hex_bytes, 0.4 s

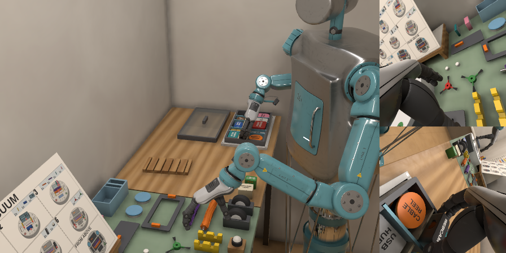R 209 836 1692, -36 93 10, -28 -1 -96, 55, tips 15 10 125, 24 79 125, 7 79 126. L 26 762 992, 0 100 0, 98 0 21, 96, tips 15 12 123, 21 -106 124, 4 -106 125. Base. Camera 1668, -1 43 90, 100 3 0

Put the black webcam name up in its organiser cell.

8008008008008008007307F976D80680B84280A802853810800800800800800800000800800800800800800800800800800800800
